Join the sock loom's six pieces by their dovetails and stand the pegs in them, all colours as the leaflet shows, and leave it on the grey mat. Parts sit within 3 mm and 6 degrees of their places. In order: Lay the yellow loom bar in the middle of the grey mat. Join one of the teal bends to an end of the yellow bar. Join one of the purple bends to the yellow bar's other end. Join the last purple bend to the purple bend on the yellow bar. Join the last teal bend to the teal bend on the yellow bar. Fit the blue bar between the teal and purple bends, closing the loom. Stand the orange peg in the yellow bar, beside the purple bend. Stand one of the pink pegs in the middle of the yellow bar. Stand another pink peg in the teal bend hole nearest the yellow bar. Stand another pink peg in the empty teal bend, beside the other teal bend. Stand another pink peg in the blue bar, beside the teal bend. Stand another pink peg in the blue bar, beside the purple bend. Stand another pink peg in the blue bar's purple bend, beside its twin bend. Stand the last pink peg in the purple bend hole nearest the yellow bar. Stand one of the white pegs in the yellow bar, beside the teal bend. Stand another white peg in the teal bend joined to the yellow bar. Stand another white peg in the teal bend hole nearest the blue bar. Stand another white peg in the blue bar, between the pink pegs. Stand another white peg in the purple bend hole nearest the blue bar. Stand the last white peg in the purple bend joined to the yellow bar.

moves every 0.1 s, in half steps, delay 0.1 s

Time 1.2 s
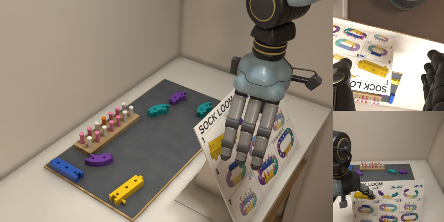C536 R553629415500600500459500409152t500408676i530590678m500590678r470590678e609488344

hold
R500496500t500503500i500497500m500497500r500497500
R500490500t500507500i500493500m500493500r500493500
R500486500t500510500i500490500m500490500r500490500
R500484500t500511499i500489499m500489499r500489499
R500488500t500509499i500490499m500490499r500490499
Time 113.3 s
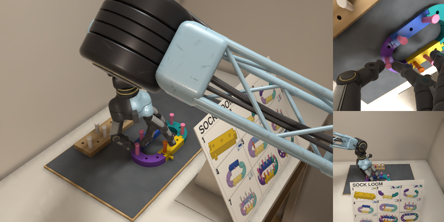C536 R488686469511599503595489530013t500480676i530594676m500517678r470594676e496555369

R499492502t500496500m500504500
R499484504
R493468517500504500500t500499500i500515492r500514493
R485460533500508500500i500520489r500520488
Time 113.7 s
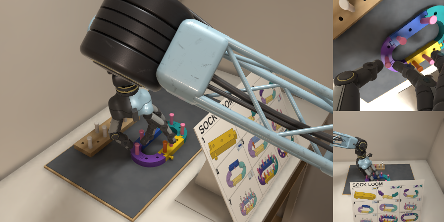C536 R487683470511599503595489529020t500477676i530598674m500520678r470598674e497554370

R469468561500512500500m500501500r500517490e500528539
R458484584501518498500i500516489r500515490
R449496600501522498500i500511492r500510493
R448500604500524500500i500508493r500508493
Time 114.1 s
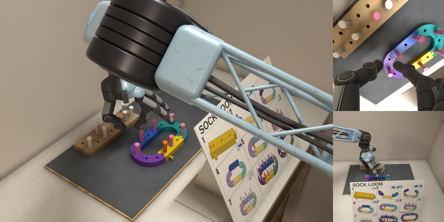C536 R479678485513599502598487517021t500477676i530620661m500521678r470620661e497563380

R454504594500520500500
R462510580500516500500i500501499r500504496
R475516552501510503500i500505496r500505496
R487516527501506503500i500505496
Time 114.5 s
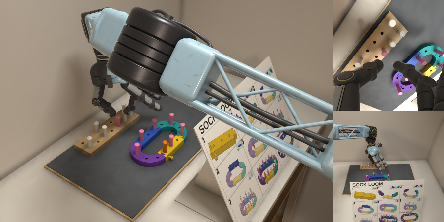C536 R471680501514599500599486506021t500477676i530622660m500521678r470621661e501576397

R494510509r500505496
Rr500502498
hold
hold
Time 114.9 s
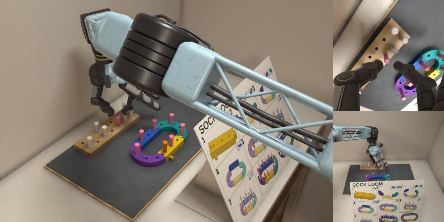C536 R471681502513599500599487505021t500477676i530623658m500521678r470623658e501578399

R500500500r500502498
R500506500
R500512500
R499520502e498518499
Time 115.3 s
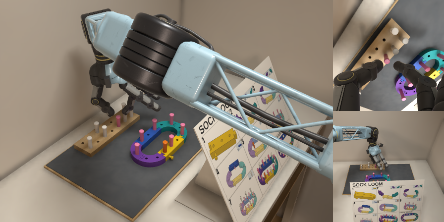C536 R471682502513599500599487505021t500477676i530623658m500521678r470623659e501578399

R499522502
R500520500t500503500m500496500r500502498
R500512500t500505500m500495500
R500508500m500495500
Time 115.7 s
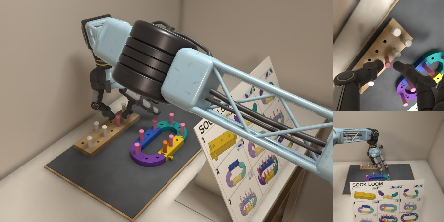C536 R471686503513599500599487505017t500478676i530623658m500519678r470622659e501581399

Rt500504500m500496500
Ri500501499m500496499r500502498
Rt500505498i500498501m500490496r500499500
R501496498t500509496i500494505m500484493r500496503
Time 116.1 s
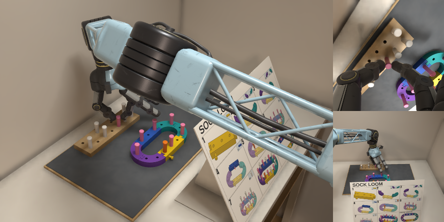C536 R471687503513599500599487505011t500481676i530622659m500515678r470621661e501582400

R501488498i500492507r500493505
R501468498t500509496i500493505r500494504
R503444497t500510496i500494504m500485494r500496503
R516428483i500495503r500499500
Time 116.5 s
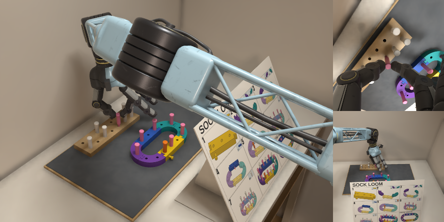C536 R471681502513599501599487505009t500482675i530611668m500514677r470607671e501578398

R535428460i500493504m500484493r500501499e490428444
R553448437i500492505e484424421
R567472419i500492504r500503498e485424412
R577492408i500493504e490428412
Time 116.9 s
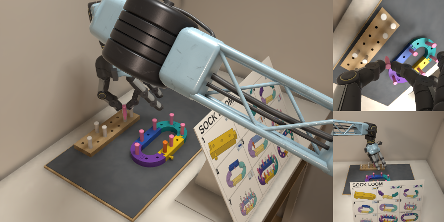C536 R480670491512599501599488505009t500482675i530603673m500514677r470604673e499562385

R585504400e494432412
R585518400i500495502e496446419
R577538408e495466436
R564550426e494484455
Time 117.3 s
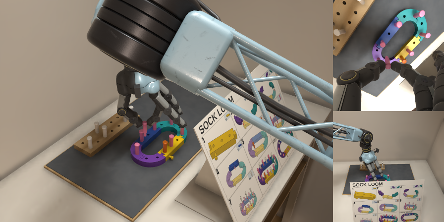C536 R497673472512599501599488505009t500482675i530596676m500514677r470605672e498550369

R541546452t500511496i500498501e494498476
R520528476e496504490
R506512490e497506497
Re499502497
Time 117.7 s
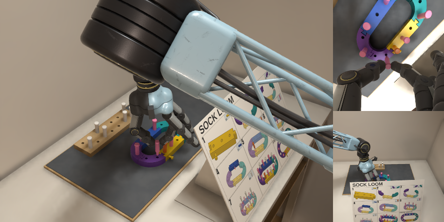C536 R502680465513599501599487505009t500482675i530595676m500514677r470605672e498550366

R500500500
hold
hold
hold
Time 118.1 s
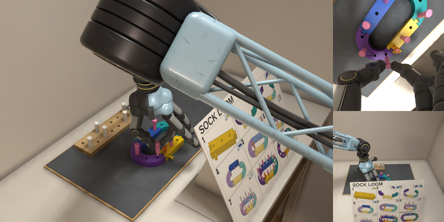C536 R502680465513599501599487505009t500482675i530595676m500514677r470605672e498550366

R500506504499500502500
R499514508499500504500
R500514506
R501510503
R501510498
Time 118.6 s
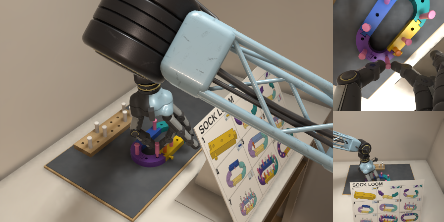C536 R502682466512599500599488505009t500482675i530595676m500514677r470605672e498551368

R501512498t500510496m500485494
R501508498
hold
hold
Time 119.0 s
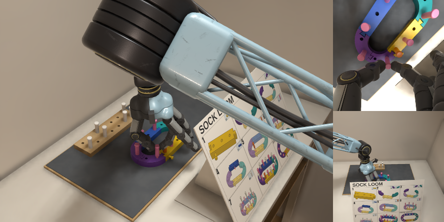C536 R502684465512599500599488505009t500482675i530595676m500514677r470605672e498552368

hold
R500508500
R500514500t500507497m500489496r500502499
R501514503t500503499m500496499r500501499
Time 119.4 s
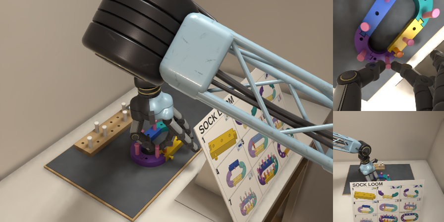C536 R502686465512599500599488505009t500482675i530595676m500514677r470605672e497552369

R499506502t500499500m500501500r500501500
R500504500
Rt500499500r500499501
Rt500499500m500500499r500499501
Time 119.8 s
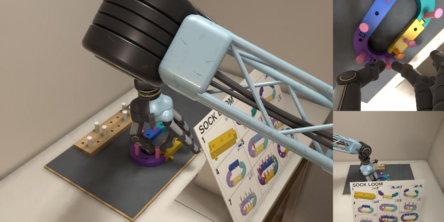C536 R502687466512599500599488505012t500481675i530595676m500517678r470606672e497553369

R500498500t500497500i500502499m500503500r500501500
R500492500t500496500m500503500
R496482500
R484462502t500499500i500514493m500502500r500510493e501488486
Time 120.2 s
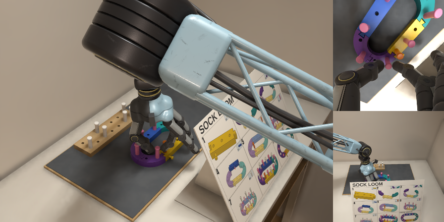C536 R502685466512599500599488505018t500478675i530596676m500519678r470605672e497552369

R467448506500498500500i500519489r500514490e500488483
R437452514500496500500t500500501i500522486e496500488
R410464520501494498500m500501500r500510492e493516497
R388484522501490498500i500510491r500507494e486538507
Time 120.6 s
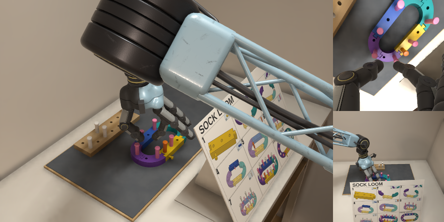C536 R490676468512599501599488507020t500477676i530618663m500520678r470619662e497552367

R379494523500490500500i500506495e484550517
R378500525500490500500r500503497
R380504526500492500500
R392518522502492501500
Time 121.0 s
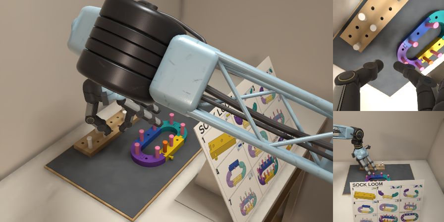C536 R466675473514599501598486514020t500477676i530624657m500521678r470624658e494563371

R411530518501492503500r500501499
R441532513i500500499
R468526509
Ri500501499
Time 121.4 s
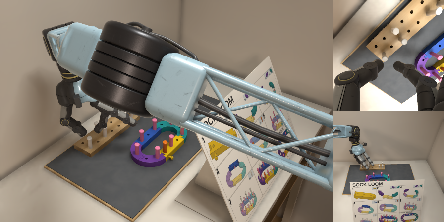C536 R452681476514599502598486517020t500477676i530622660m500521678r470624657e493573377

R497506501i500505496
Ri500505496
Ri500503497
hold
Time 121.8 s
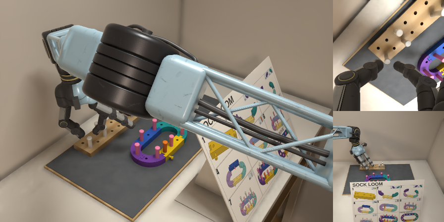C536 R452681476513599502598487517020t500477676i530625657m500521678r470624657e493573378

R500504500
R502512501i500503497
R503520499e494518498
R503522499e494520500
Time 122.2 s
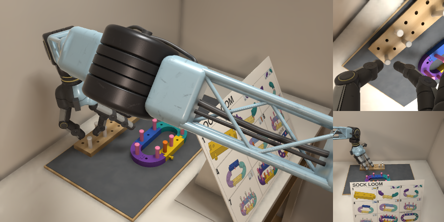C536 R452684476512599502598487517020t500477676i530622659m500521678r470624657e493575378

R500520500t500505499i500503498m500497500e497514501
R499512502t500506499m500496500
R500508500m500496500
Rm500496500
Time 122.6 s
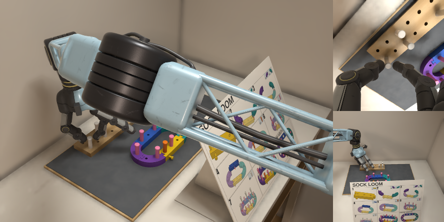C536 R452687477512599502598487517013t500481676i530624657m500518678r470624657e492577378

Rt500503499i500499501m500495498r500499501
Rt500506498i500494505m500489496r500493506
R502498501t500511496i500493506m500484493
R500492500i500492506r500492506
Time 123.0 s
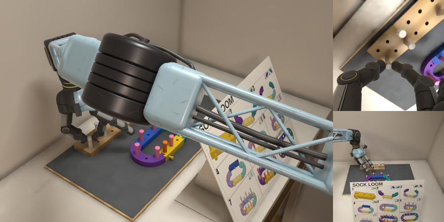C536 R452687476512599502598487517009t500483675i530620661m500515677r470620661e492577378

R502474501t500511496i500492506m500485494r500492506
R503450499i500492506r500492506
R514434501i500492505r500492505
R535430505501502498500i500492505r500492505
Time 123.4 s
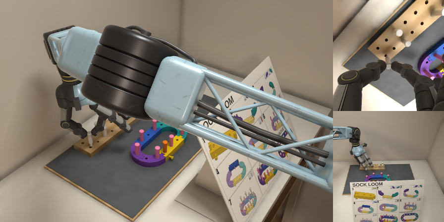C536 R453678476512599503598488517009t500483675i530611667m500515677r470611668e493571376

R563444510499504497500i500492505r500492505
R590464512498506499500i500492505r500492505e511452489
R612482516500506500500i500492505m500486494r500492505e512456492
R620494518500506500500i500492504r500494503e514458497
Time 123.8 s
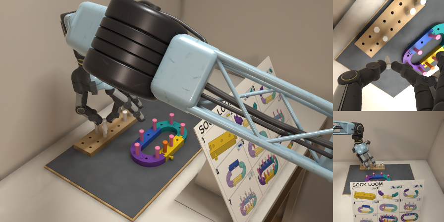C536 R470670479512599502598488514009t500483675i530601673m500515677r470601674e496560374

R623498516501506498500e517462507
R623500516499508497500e517466511
R623504516499508497500i500497501r500498501e517472516
R622512518501508498500e518478524
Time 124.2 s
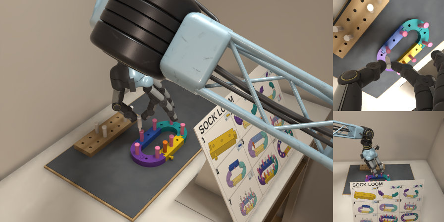C536 R495670482512599501599488509009t500483675i530596676m500515677r470597675e500553376

R614528515501508498500e517486528
R598544513e511504532
R574546510498504499500e505514530
R543536506
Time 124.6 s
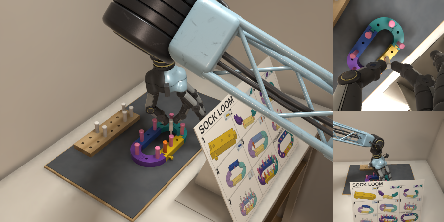C536 R515678484512599500599488505009t500483675i530594676m500515677r470596676e502552383

R519518501501502498500
hold
hold
hold
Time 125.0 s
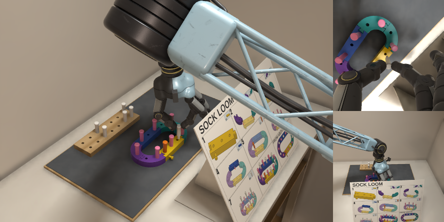C536 R517680484513599501599487504009t500483675i530594676m500515677r470596676e502553384

hold
R498502506499500502500
R496506511499500504500
R496508509499500504500
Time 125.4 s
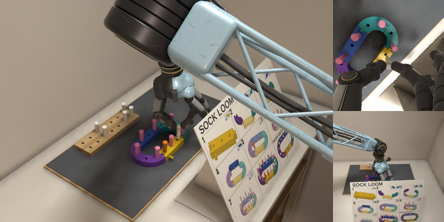C536 R517681485512599500599488504009t500483675i530594676m500515677r470596676e503553385

R499508504
R501506498
R501506498
R501510498
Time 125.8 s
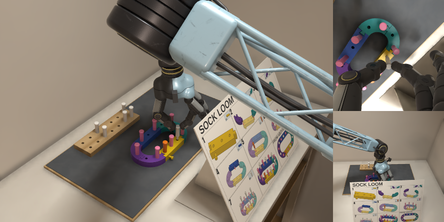C536 R517682486511599500599489504009t500483675i530594676m500515677r470596676e503554386

R501512498
R501508498
hold
hold
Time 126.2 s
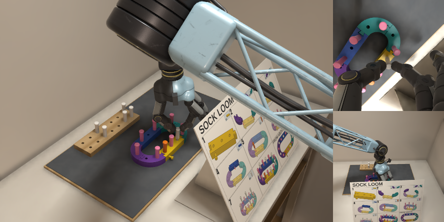C536 R517684485511599500599489504009t500483675i530594676m500515677r470596676e503555386

hold
hold
R500506500
R500512500t500508497m500490496r500499500
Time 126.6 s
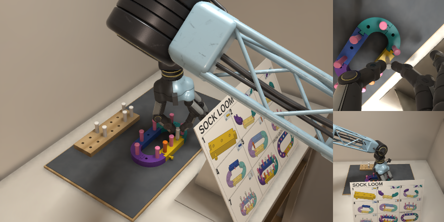C536 R517684485511599500599489504009t500483675i530594676m500515677r470596676e503555386

R499514502t500503499m500496499r500499500
R499508502t500499500m500501500r500501500
R500504500r500501500
Rt500499500
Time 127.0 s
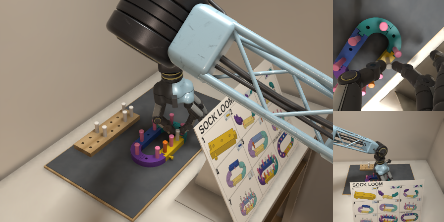C536 R517686486511599500599489504012t500482675i530594676m500517678r470596676e502556387

Rt500499500m500500499
R500498500t500497500m500502500
R500492500t500496500
R499484502m500502500
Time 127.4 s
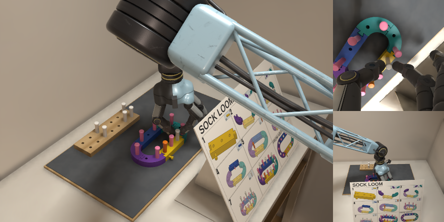C536 R517686485511599500599489504015t500480676i530594676m500519677r470596676e502556387

R489466506i500511494r500510494
R475452514i500517491m500501500r500516491
R448452529t500499500i500517491r500517490
R427464542i500516490m500501501r500516489e494526510
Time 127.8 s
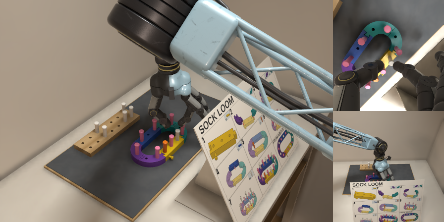C536 R511678488511599500599489504019t500478676i530609669m500520677r470610669e503553386

R408482554501500498500i500514490r500512491
R399494554i500512491r500510491
R395500557
R400506557500500500500i500503497r500503497
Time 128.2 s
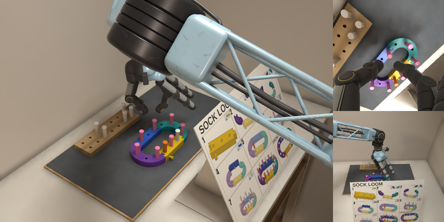C536 R492675500513599500599487504020t500477676i530623659m500521678r470621661e502564393

R411520551i500502498r500505496e508574555
R425532541r500505496e509574549
R452534528i500504496r500504496
R474524516
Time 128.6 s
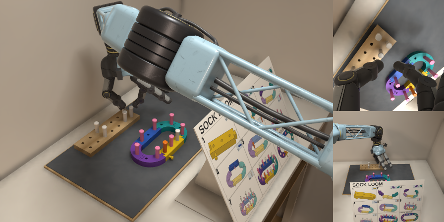C536 R476680508514599500599486504020t500477676i530622659m500521678r470624658e504579403

R491514505501500503500
Rr500504496
hold
Rr500505496
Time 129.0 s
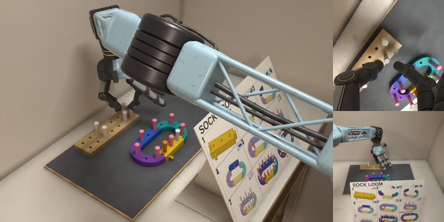C536 R475681509513599500599487504020t500477676i530622659m500521678r470621660e504580404

hold
R500504500
R499512502r500501499
R499518502
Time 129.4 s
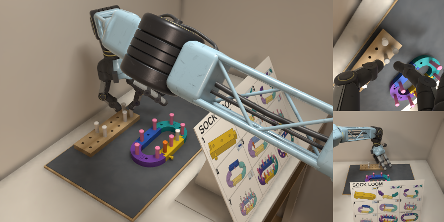C536 R475682509513599500599487504020t500477676i530622659m500521678r470625656e504581404

R499522502
R500518500t500503500i500502498m500496500
R500514500t500505500m500495500
R500508500m500495500
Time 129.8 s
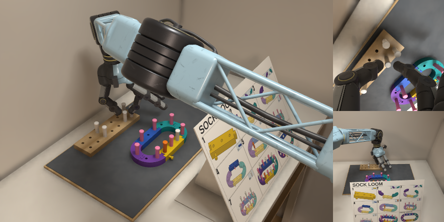C536 R475686509513599500599487504016t500479676i530621660m500518678r470625656e504583405

Rt500501500i500503497m500499500
Rt500503499i500503498m500494498r500498502
Rt500507497i500499500m500487495r500494505
R500496500t500511496i500495504m500482493r500493506
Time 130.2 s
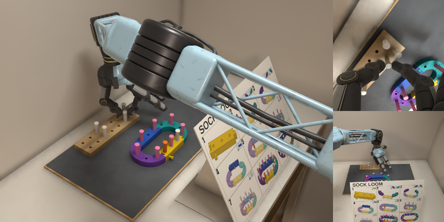C536 R475687509513599500599487504010t500481675i530622660m500515678r470624658e504583405

R500490500i500492506m500484493r500493506
R502472501t500511496i500492506r500492506
R503450499i500492506m500485494r500492506
R514428497500496500500t500510496i500492505m500486494r500492506
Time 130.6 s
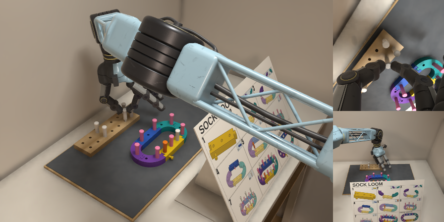C536 R475682509513599500599487504009t500482675i530613666m500514677r470614666e504580404

R531418493500492500500i500492505r500492505
R560426489500484500500i500492505m500487495r500492505e500426463
R589448482501478498500t500509497i500492505r500495503e498424456
R612472478501472498500i500492504r500494503e504424458
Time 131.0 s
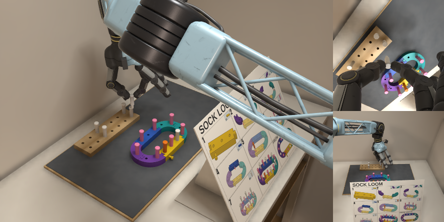C536 R486668507512599502598488514009t500482675i530603672m500514678r470605671e504565398

R622488475499470497500i500495503e511426466
R624508476499470497500e516438481
R615528475499472497500t500508497i500497501m500488495r500495502e516454491
R594548479499476497500i500499500r500495502e512478503
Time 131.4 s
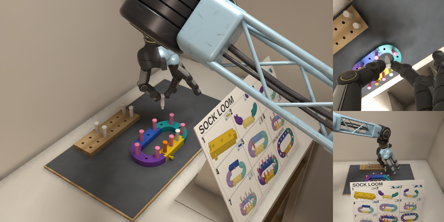C536 R510669502511599505593488534009t500482675i530598675m500514678r470600674e508551393

R565560487501484498500i500499500m500489496r500495502e504500510
R535558492501490498500i500498501e499514513
R514540497e496518509
R503520499
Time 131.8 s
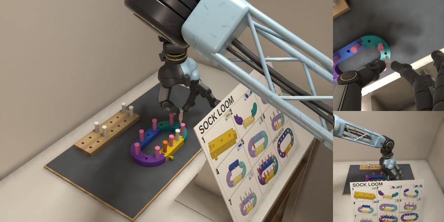C536 R520679500512599506590487542009t500482675i530596676m500514678r470595676e508552395

R500506500t500507497m500489496
Rm500490496
hold
hold
R497502503497500501500
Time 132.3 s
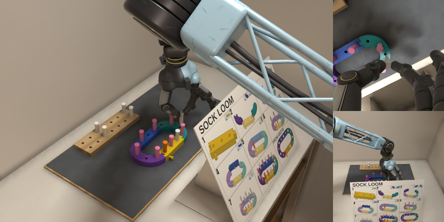C536 R520680500512599506590487542009t500482675i530595677m500515678r470595676e508553396

R493504506
R495508507
R497508501
R501508498
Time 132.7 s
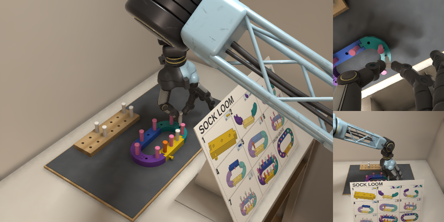C536 R519681501511599505590488542009t500482675i530595677m500515678r470595676e508554397

R503508497
R503510497
R501510498
hold
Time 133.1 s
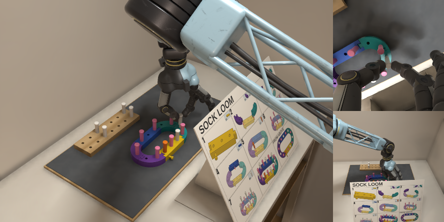C536 R519683500511599505590488542009t500482675i530595677m500515678r470595676e508555397

R500504500
hold
hold
hold
